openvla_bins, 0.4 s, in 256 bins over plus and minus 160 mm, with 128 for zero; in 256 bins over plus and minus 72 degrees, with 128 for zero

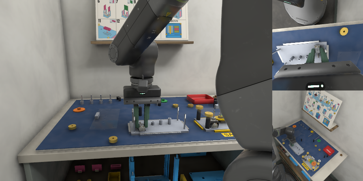R 17 106 543, 0 97 25, -100 2 -9, 19. Base. Camera 1074, 0 -97 -25

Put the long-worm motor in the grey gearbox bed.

128 124 127 128 128 128 0 128 128 128
